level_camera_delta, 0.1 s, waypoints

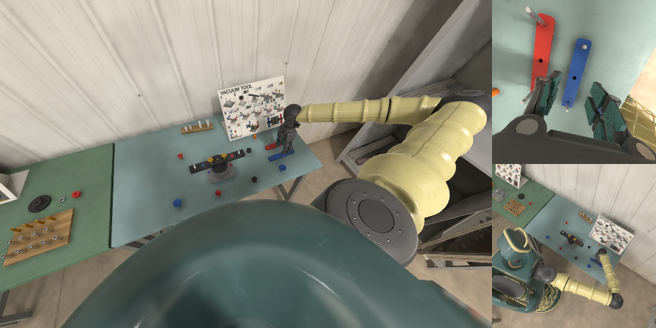R 210 722 589, 0 100 -1, 36 0 -93, 53. Base. Head -33 57. Camera 803, 0 84 55, 100 0 0

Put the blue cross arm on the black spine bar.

R505510501501496500501 B500500500 E500500
